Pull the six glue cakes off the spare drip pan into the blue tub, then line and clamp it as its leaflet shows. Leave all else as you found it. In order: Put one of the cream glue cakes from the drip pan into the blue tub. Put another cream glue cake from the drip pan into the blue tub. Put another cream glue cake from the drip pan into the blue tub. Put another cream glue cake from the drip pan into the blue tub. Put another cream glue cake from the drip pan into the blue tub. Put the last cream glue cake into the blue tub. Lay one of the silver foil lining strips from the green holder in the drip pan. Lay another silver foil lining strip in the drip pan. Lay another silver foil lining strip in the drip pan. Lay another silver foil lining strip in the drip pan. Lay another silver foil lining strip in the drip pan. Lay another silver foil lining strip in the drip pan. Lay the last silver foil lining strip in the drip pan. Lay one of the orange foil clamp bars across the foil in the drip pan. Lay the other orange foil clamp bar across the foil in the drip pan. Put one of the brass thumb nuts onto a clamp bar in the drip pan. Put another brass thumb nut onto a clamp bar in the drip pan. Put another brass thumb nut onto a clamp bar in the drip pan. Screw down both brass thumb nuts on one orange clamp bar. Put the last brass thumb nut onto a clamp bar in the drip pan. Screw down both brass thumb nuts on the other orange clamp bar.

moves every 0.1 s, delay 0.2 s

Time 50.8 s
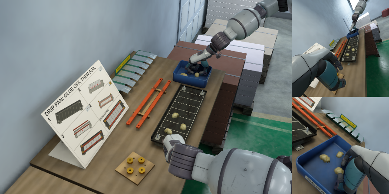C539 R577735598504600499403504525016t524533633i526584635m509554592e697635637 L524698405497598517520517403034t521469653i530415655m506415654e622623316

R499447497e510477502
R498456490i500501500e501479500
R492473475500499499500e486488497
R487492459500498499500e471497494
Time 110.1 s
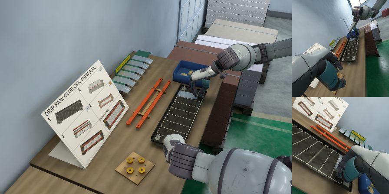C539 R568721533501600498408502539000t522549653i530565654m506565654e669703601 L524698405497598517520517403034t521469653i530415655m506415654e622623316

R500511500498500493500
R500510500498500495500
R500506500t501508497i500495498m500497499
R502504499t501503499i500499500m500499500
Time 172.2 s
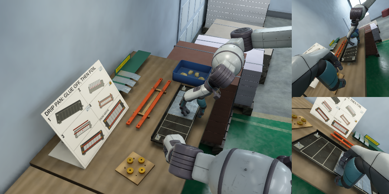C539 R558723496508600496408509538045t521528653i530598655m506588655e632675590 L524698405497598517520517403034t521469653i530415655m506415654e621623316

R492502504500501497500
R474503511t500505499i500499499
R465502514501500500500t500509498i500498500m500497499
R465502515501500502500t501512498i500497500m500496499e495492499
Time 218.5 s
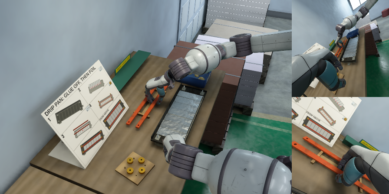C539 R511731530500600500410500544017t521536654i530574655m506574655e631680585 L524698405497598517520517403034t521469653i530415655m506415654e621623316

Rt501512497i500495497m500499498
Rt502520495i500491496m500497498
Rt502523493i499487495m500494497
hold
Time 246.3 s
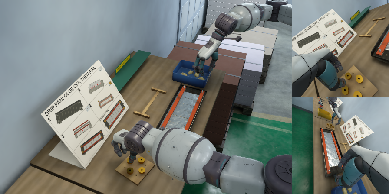C539 R579697551507600504411508456035t521531653i529585655m506586655e685650633 L480721430499600500566500425032t522468653i530416655m506416654e585642344

hold
L501501500
L505506504
L510514507
L510518507
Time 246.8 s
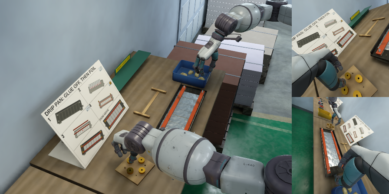C539 R579697550507600504411508456035t521531653i529585655m506586655e685650633 L481722430500600500566500425032t522468653i530416655m506416654e585642344

L505516503
L502513501
L501511500
L500509500
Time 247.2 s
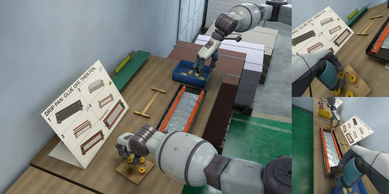C539 R579697550507600503411508456035t521531653i529585655m506586655e686650633 L484728432500600500566500425032t522468653i530416655m506416654e586644344

L500507500
L500504500
L500504500
hold
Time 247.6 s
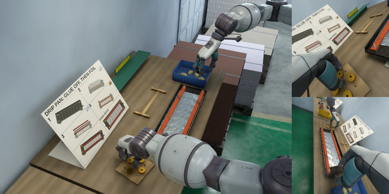C539 R579697550507600504411508456035t521531653i529585655m506586655e685650633 L484731432500600500566500425032t521468653i530416655m506416654e586646345

hold
L499502500
L499500500t500498500i500503500m500502500e498496501
L499499500t500495500i500506500m500505500
hold
Lt500495500i500506500m500505500
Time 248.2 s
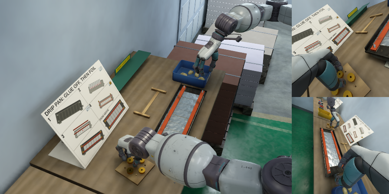C539 R579697550507600504411508456035t521531653i529585655m506586655e685650633 L484731433500600500566500425032t521468653i530417655m506416654e585645345

Lt500495500i500506500m500505500
Lt500498500i500501500m500505500
Li500503499m500500499
Lt501492498i500506498m500501499
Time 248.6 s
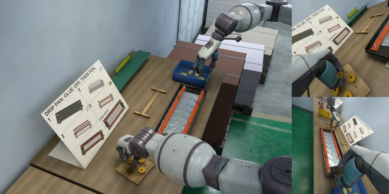C539 R579697550507600504411508456035t521531653i529585655m506586655e685650633 L484731433500600500566500425020t521463654i530423655m506422655e585645345

Lt501486496i500510497m500503498
hold
hold
Lt501488497i499509497m500505499
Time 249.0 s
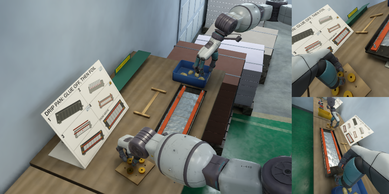C539 R579697550507600504411508456035t521531653i529585655m506586655e685650633 L484731433500600500566500425018t522462653i530424655m506423654e585645345

Li499510497
Lt501487496
hold
Lt502486496
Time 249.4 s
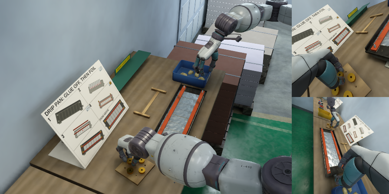C539 R579697550507600504411508456035t521531653i529585655m506586655e685650633 L484731433500600500566500425017t521462653i530425655m505423654e585645345

Lm501505498
L500501500i499511497
Lt502485496
hold
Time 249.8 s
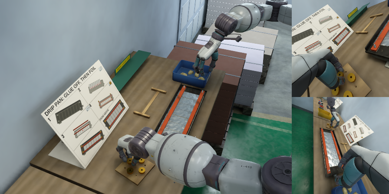C539 R579697550507600504411508456035t521531653i529585655m506586655e685650633 L484731433500600500566500425017t521461653i530425655m505423655e585645345

Li500511496
Lt501484496
Lt501484495
R505499505499497501500 L500494501t502483495i499511496
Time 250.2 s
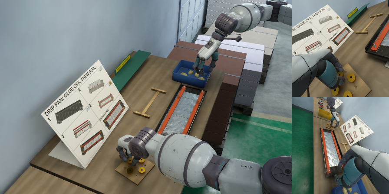C539 R579697550507600503411508456035t521531653i529585655m506586655e685650633 L484731433500600500566500425017t521462653i530425655m506423654e585645345

R515497516496490502500 L501481503500501500500m500505498
R522496524495485504500 L505467509500504500500t502483495
R525496527494484505500 L511458519500509500500
R525496526493484504500 L515463528500512500500
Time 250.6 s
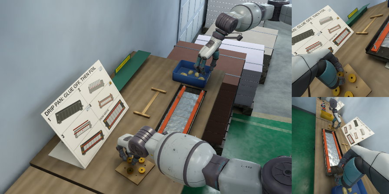C539 R582696553506600502414506450035t521531653i529585655m506586655e691650634 L483728433500600500566500424017t521461653i530425655m506423654e585644344

R524496526493484504500 L518476535500514499500e492495509
R522497525494483504500 L520489541500515499500e488497514
R522497526494483503500 L521496546500517499500e486500517
R523497526494484503500 L524501547499517499500
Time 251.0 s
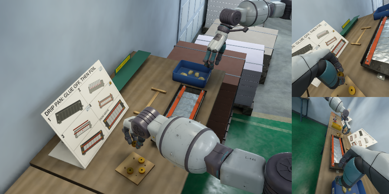C539 R592694564498600494428495430035t521531653i529585655m506586655e710649637 L490713444499600500552500415017t521461653i530425655m505424654e584641345

R524497526494484504500e526494501 L524500548500517500500
R524496526494484504500e521494500 L524499547500517500500
R523496526494483503500 L524500546500517499500
R523497526494483503500 L524501547500517499500
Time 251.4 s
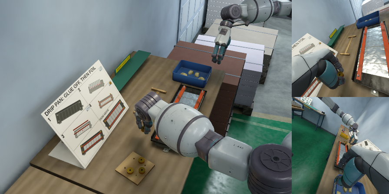C539 R602693574494599485448484416035t521531653i529585655m506586655e722647638 L500712464499600500529500404017t521461653i530425655m505423654e578642354

R522497526494484503500 L523501547501517500500e483505530
R517498520496487502500 L524501547500517500500e483504532
R509499510498493501500 L524500547500517499500e484505534
L524501546500517499500e484507537
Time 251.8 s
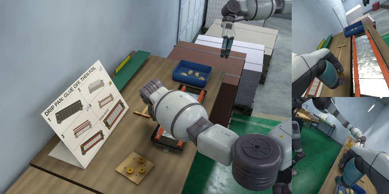C539 R612691585493597475471474408035t521531653i529585655m506586655e729647638 L511713484499600500504500400017t521461653i530425655m505423654e571644366

L523501546500517500500e485506538
L524501547500517500500e486506540
L524500547501517499500e487506543
R500499500 L524500547500517499500e489505545
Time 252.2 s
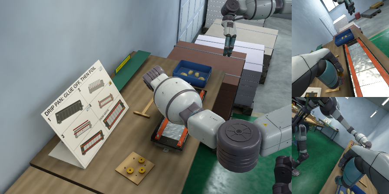C539 R615690587493596473477472407035t521531653i529585655m506586655e730647638 L521713505499600500478499402017t521461653i530425655m505424654e564647381

L524501547500517500500e490505547
L524500547500517500500e492505548
L524500547500517500500e494505550
L524500547500516500500e496504552
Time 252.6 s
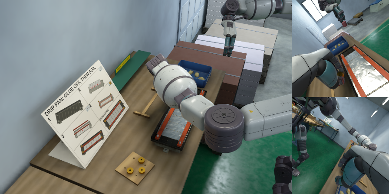C539 R615690587493596473477472407035t521531653i529585655m506586655e730647638 L532713525500600500453500412017t521461653i530425655m505423654e559649401

L524501546500516500500e498503553
L521503542500513500500m501506497e501504547
L517508534500507501500e502505536
L511509522e502504521
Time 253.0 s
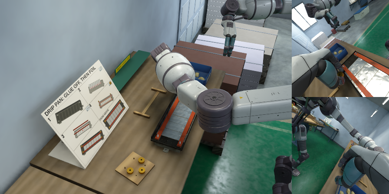C539 R615690587494596473477472407035t521531653i529585655m506586655e730647638 L543714545500600500433500426017t521461653i530425655m505424654e557651424

R500500499 L506505509
hold
hold
hold
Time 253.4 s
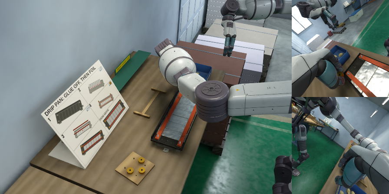C539 R615690587493596473477472407035t521531653i529585655m506586655e730647638 L548716556500600500428499430017t521462653i530425655m506424654e558653435

hold
hold
hold
L509502491
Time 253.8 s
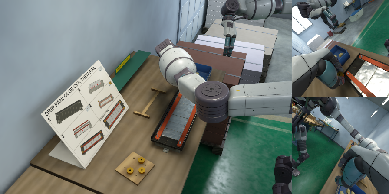C539 R615690587493596473477472407035t521531653i529585655m506586655e730647638 L548716556500600500428500430017t521462653i530425655m506424654e558653434

L518504484
L514506487
L505505496
L500505501
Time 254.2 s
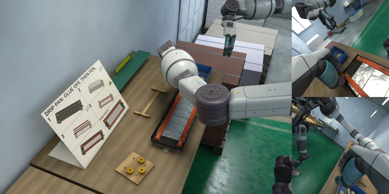C539 R615691587493596473477472407035t521531653i529585655m506586655e730647638 L552718552499600500428499430017t521462653i530425655m506424654e558654429

L500505503
L501503503
L502502502
L502502502
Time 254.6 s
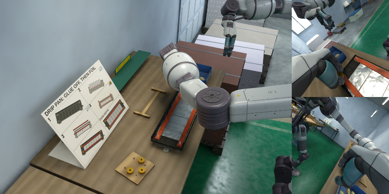C539 R615690587493596473477472407035t521531653i529585655m506586655e730647638 L553720552500600500428500430017t521462653i530425655m506424654e558655429

hold
L500504501
L499505500
L499505499
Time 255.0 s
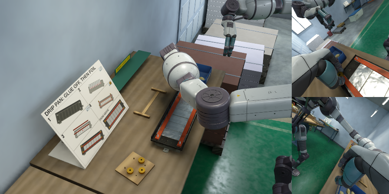C539 R615690587493596473477472407035t521531653i529585655m506586655e730647638 L554720552499600500428500430017t521462653i530426654m506424654e558655429

hold
hold
hold
L500501500
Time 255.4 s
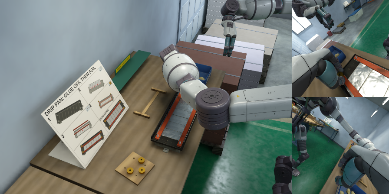C539 R615690587493596473477472407035t521531653i529585655m506586655e730647638 L553722552500600500428500430017t521462653i530426654m506424654e558656429

L500503500t501486497i500508498m500504499e500498501
Lt500495499i500503499m500501500
L500500501t500501500i500499500m500499500
hold
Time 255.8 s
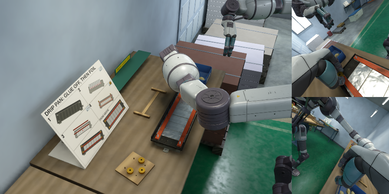C539 R615690587493596473477472407035t521531653i529585655m506586655e730647638 L553722552500600500428500430017t521462653i530426654m506424654e558656429

Li500499500m500499500
Lt500500499i500499500m500499500
Lt500502500i500497500m500496500
Lt500506500i500492500m500493500
Lt500506500i500492500
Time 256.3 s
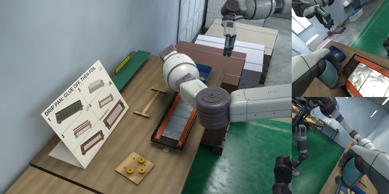C539 R615690587493596473477472407035t521531653i529585655m506586655e730647638 L553722552500600500428500430021t522464653i530423655m506422654e558656429

Lt500503500i500495500
Lt500499500
Lm500500501
L500499500t500499500
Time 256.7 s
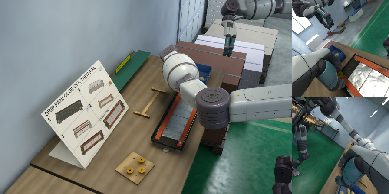C539 R615690587493596473477472407035t521531653i529585655m506586655e730647638 L553722552500600500428500430033t521469653i530415655m506416654e558656429

L500496500
L500493500
L500495500
hold
L500500499
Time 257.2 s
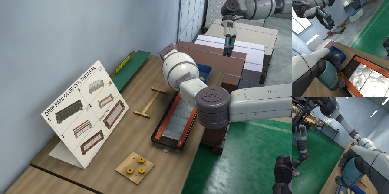C539 R615690587493596473477472407035t521531653i529585655m506586655e730647638 L553720552499600500428500430032t522468653i530415655m506416655e558655429

hold
L499498498
L494489487
L487481473e497489475
